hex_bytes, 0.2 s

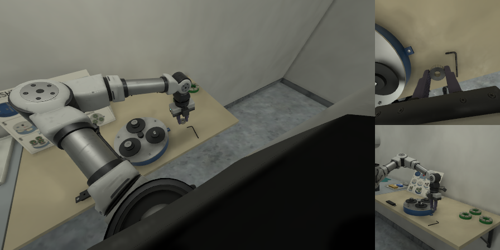R -24 503 422, 1 100 0, 90 -1 44, 31. Base. Camera 602, 0 79 61, 100 0 0

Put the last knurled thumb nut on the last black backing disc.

81768F7AB8047EE439FFF800800800
